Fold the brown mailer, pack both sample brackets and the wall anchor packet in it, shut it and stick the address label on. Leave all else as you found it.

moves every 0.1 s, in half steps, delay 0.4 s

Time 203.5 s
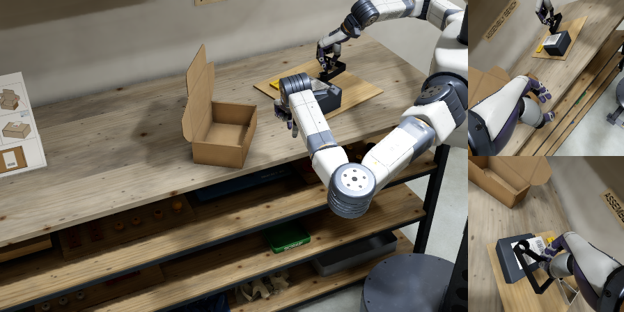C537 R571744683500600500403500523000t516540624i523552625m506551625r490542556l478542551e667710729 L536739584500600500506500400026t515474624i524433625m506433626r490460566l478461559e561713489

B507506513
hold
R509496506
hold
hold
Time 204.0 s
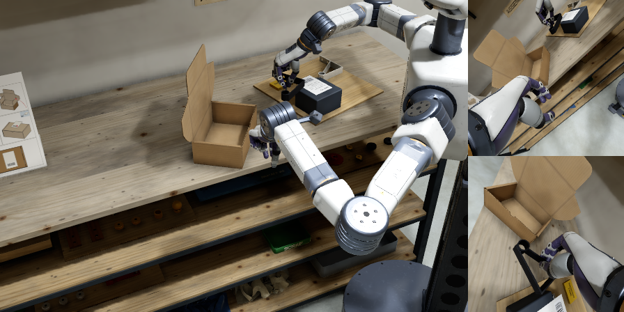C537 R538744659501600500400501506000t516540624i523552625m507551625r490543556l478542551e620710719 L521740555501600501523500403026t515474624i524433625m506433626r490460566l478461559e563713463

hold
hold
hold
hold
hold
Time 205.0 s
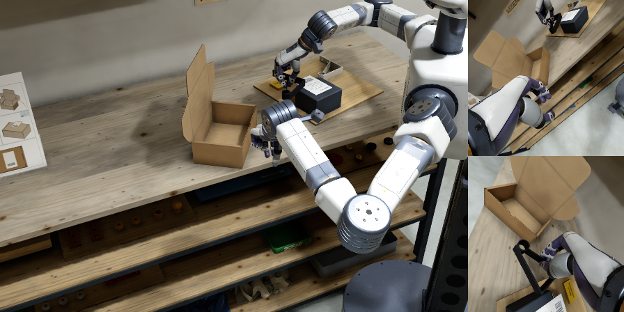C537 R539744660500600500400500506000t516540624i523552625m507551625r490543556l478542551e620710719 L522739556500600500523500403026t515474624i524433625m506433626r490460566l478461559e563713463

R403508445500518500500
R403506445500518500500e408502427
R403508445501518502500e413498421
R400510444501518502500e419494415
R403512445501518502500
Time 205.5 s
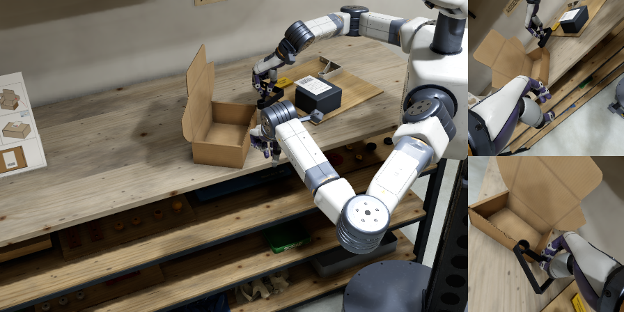C537 R518746649500600500402501519000t516540624i523552625m507551625r490543556l478542551e599714708 L521739555500600500523500403026t515474624i524433625m506433626r490460566l478461559e563713463

R408516448500518500500
R431538462501514502500
R460562476499508503500
R484578491
R496580501e506536494
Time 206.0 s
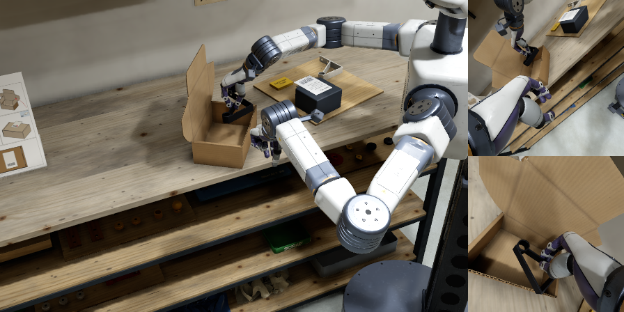C537 R493749635501600500406501534000t516540624i523552625m507551625r490543556l478542551e577713687 L522739556500600500523500403026t515474624i524433625m506433626r490460566l478461559e563713463

R501576502e508532497
R501564502e508530497
R502550499e504524495
R500536500e502516496
R500518500500500500500
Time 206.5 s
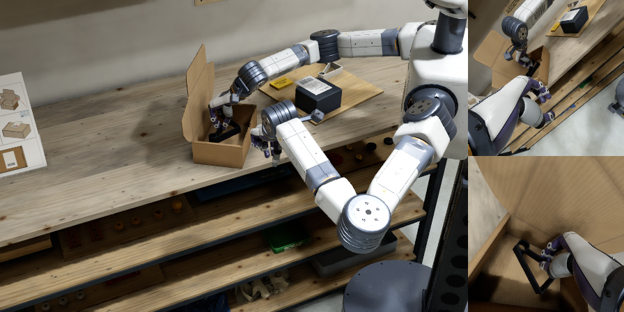C537 R486767631500600500408500539000t516540624i523552625m507551625r490543556l478542551e572720676 L522739556500600500523500403026t515474624i524433625m506433626r490460566l478461559e563713463

Rt503533482m498484491
hold
hold
R500500500t501518493i498490496m500492496
Rt501500500i500499500m501500500
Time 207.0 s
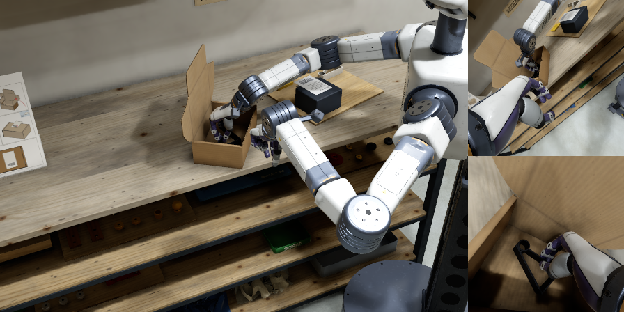C537 R485777631500600500408500539000t516540624i523552625m507551625r490543556l478542551e573725675 L522739556500600500523500403026t515474624i524433625m506433626r490460566l478461559e563713463

Rt500498500i500502500m501502500
Rt500496500i500504500m500504500
Rt499491499i501511499m500512499r500499502l500499501
Rt499484500i500517500m500517500r500498504l501498505
Rt499489500i500513500m500513500r500499503l500499503
Rr500499506l501499506
Ri500501500l500499504
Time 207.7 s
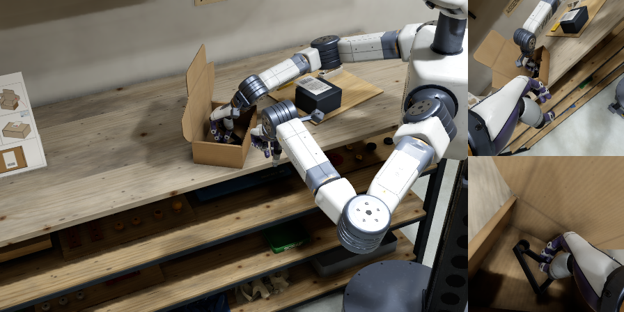C537 R485777631500600500408500539002t516537624i524554625m507554625r490543556l478542551e573725675 L522739556500600500523500403026t515474624i524433625m506433626r490460566l478461559e563713463

Rr500499505
Rt500501500r500500502l500500502
Rr500500502
Rl501500501
hold
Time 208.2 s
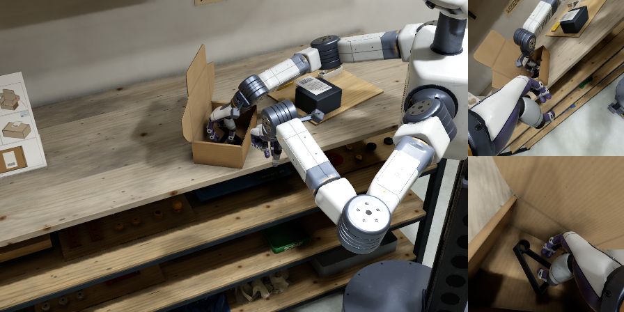C537 R486777631500600500408500539031t515524624i524570625m507570625r490541563l479540557e573725675 L522739556500600500523500403026t515474624i524433625m506433626r490460566l478461559e563713463

R500492500
R500474500
R502454499
R504440499
R509432499
R511420498e495460511
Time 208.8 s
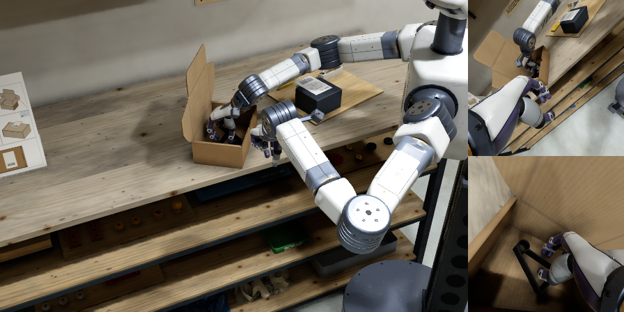C537 R486776631500600500408500539030t515524624i524569625m507570625r490541566l479539560e573725675 L522739556500600500523500403026t515474624i524433625m506433626r490460566l478461559e563713463

R512412497e495456511
R514408496e493452507
R528430513
R547466548
R563496576
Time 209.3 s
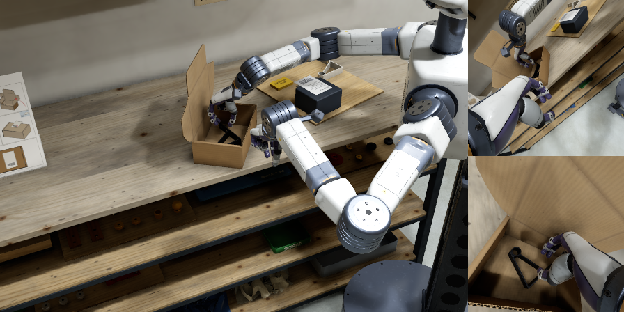C537 R487758630500600500408500539030t515524624i524569625m507570625r490541566l479539560e572718677 L522739556500600500523500403026t515474624i524433625m506433626r490460566l478461559e563713463

R571504585
R572504582
R570504580e575500577
R568502580e579494572
R568502580
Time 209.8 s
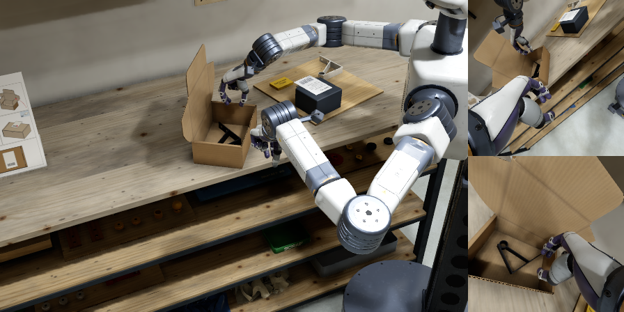C537 R498747640500600500408500539030t515524624i524569625m507570625r490541566l479539560e577713688 L522739556500600500523500403026t515474624i524433625m506433626r490460566l478461559e563713463

R569504582
R569504582
R569502582
R569502579
R569504579
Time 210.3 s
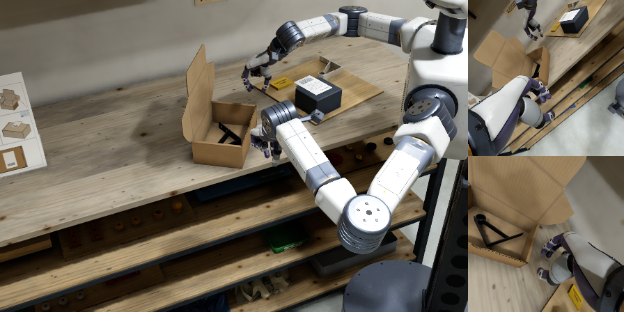C537 R517748661500600500408500539030t515524624i524569625m507570625r490541566l479539560e598713707 L522739555500600500523500403026t515474624i524433625m506433626r490460566l478461559e563713463

R569504582500502500500e608476532
R569502582e610470525
R572502582
R570502580
R569502582
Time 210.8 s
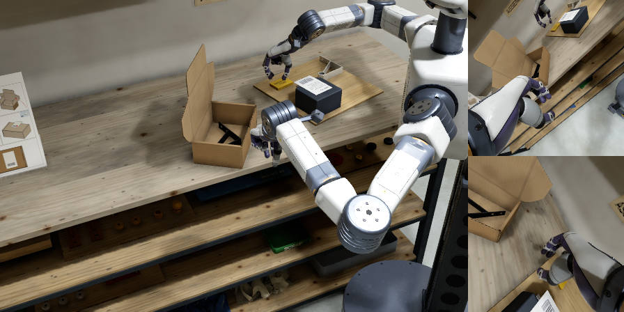C537 R535749682500600500408500539030t515524624i524569625m507570625r490541566l479539560e623712719 L522739556500600500523500403026t515474624i524433625m506433626r490460566l478461559e563713463

R570502583
R569504582
R569504582
R569502582
R572502582
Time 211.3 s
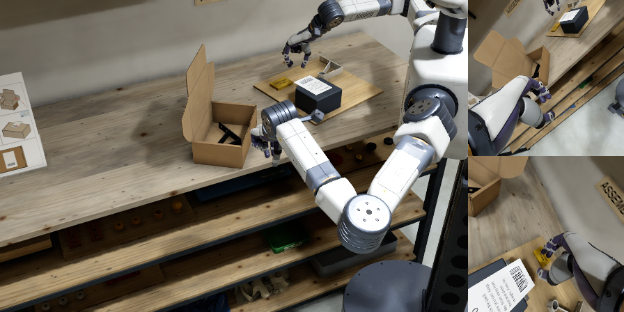C537 R553749703500600500408500540030t515524624i524569625m507570625r490541566l479539560e652704723 L522739556500600500523500403026t515474624i524433625m506433626r490460566l478461559e563713463

R570502580e570472472
R569502582
R569502582
R555504564
R529502533
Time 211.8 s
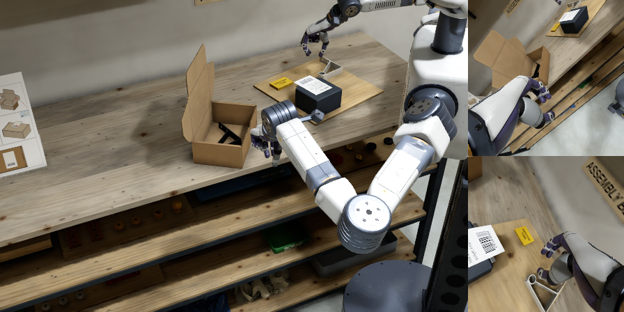C537 R572750724500600500408500540030t515524624i524569625m507570625r490541566l479539560e675694718 L522739556500600500523500403026t515474624i524433625m506433626r490460566l478461559e563713463

hold
hold
hold
R500536500502502499500
R504568502
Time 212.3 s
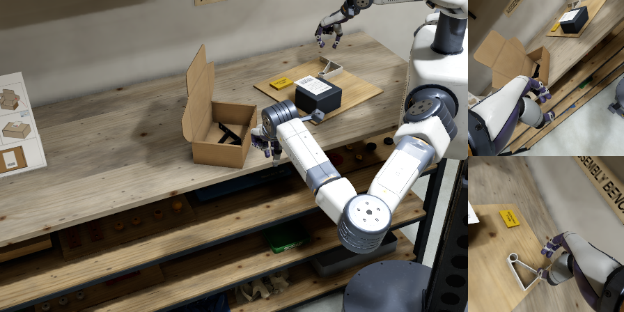C537 R584750739499600499408500540030t515524624i524569625m507570625r490541566l479539560e686689712 L522739556500600500523500403026t515474624i524433625m506433626r490460566l478461559e563713463

R504580502500502500500
R502570503
R500558500500502500500
R500548500
R500542500
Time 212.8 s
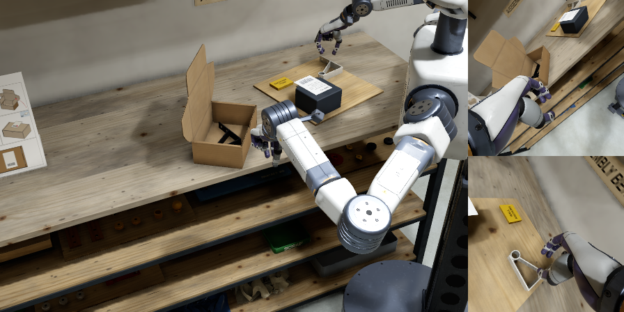C537 R585759739500600500409500541030t515524624i524569625m507570625r490541566l479539560e685689712 L522739555500600500523500403026t515474624i524433625m506433626r490460566l478461559e563713463

R500540500
R500526500
hold
R500500500
hold
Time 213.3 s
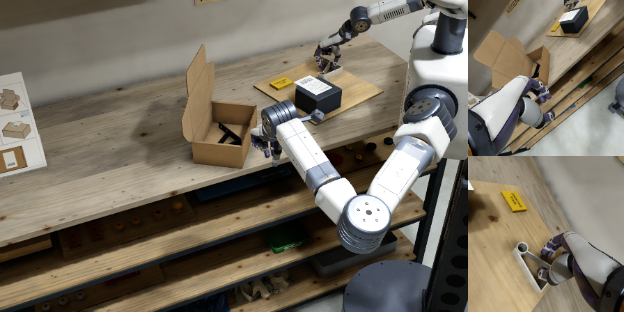C537 R585773739500600500409500542030t515524624i524569625m507570625r490541566l479539560e681691715 L522739556500600500523500403026t515474624i524433625m506433626r490460566l478461559e563713463

hold
Rt500504500i500496500m500495500
hold
Ri500496500m500495500
Rt500503500i500496500m500495500
Ri500496500m500495500
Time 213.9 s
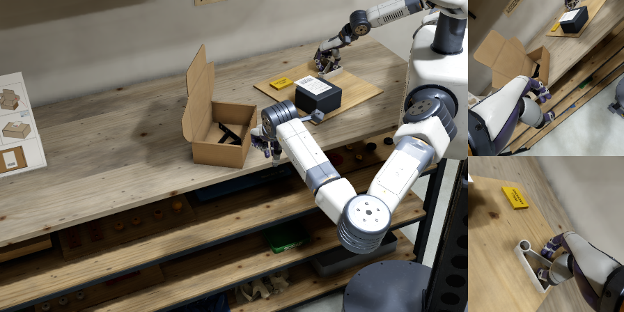C537 R585775739500600500409500542030t515524624i524569625m507570625r490541566l479539560e680692715 L522739556500600500523500403026t515474624i524433625m506433626r490460566l478461559e563713463

Rt500503500i500496500m500495500
Rt500503500i500496500m500495500
Rt500503500i500496500m500495500
Rt500503500i500495500m500495500
Rt500503500i500495500m500495500
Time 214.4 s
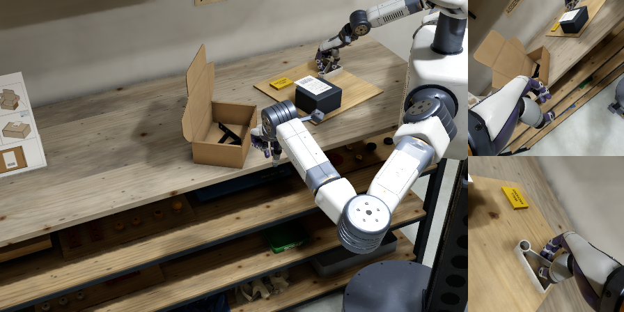C537 R585775739500600500409500542018t515529624i524563625m507562625r490541566l479539560e680692715 L522739556500600500523500403026t515474624i524433625m506433626r490460566l478461559e563713463

Rt500503500i500495500m499499499
Rt500504500i500495500m499501499
Rt500499500i500498500m500498499
Rt501508497i498496498m500494498r500500499l500500499
Rt502520492i497491495m499488495r500500497l500500497
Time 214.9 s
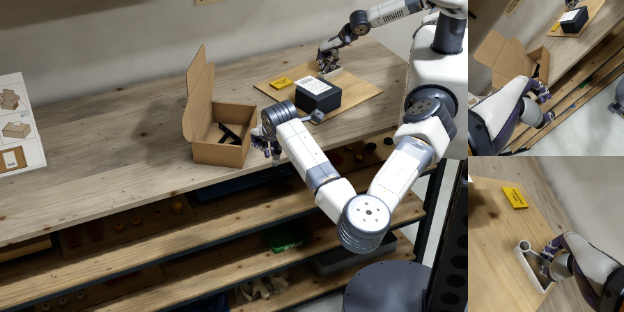C537 R585775739500600500409500542007t515534624i524556625m507555626r490541566l479539560e680692715 L522739556500600500523500403026t515474624i524433625m506433626r490460566l478461559e563713463

Rt504531484i496485492m498484491
Rt504532483i497484492m498484490r500500497
Rm498484490r500500497l501501498
Ri499483492l501501498
Rt504532483m498484491r500500497l501501498
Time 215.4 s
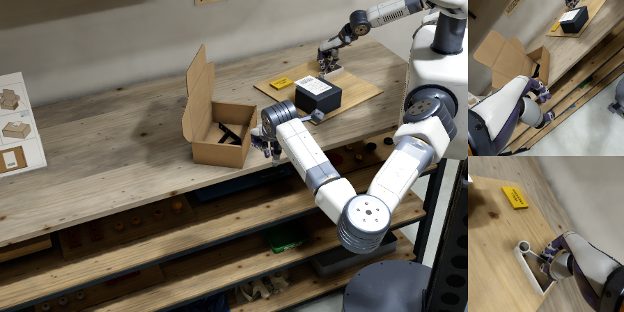C537 R585775739500600500409500542000t515538623i523552625m506552624r490541565l479539558e680692715 L522739556500600500523500403026t515474624i524433625m506433626r490460566l478461559e563713463

Rr500500497l500500498
hold
Ri499484492r500501497l500500498
hold
hold
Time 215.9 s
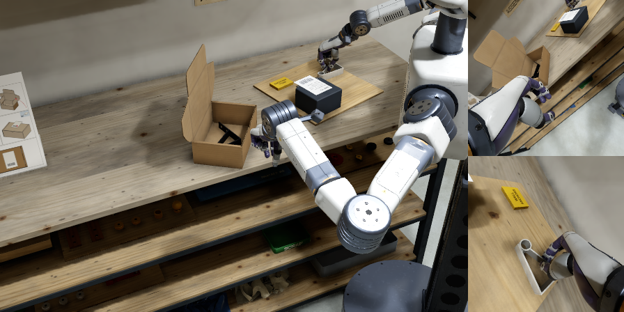C537 R585776739500600500409500542000t516539623i520552624m507550624r490541561l479540555e680692715 L522739556500600500523500403026t515474624i524433625m506433626r490460566l478461559e563713463

Rt502531483r499501499l500501499
hold
hold
R500490500
R500474500
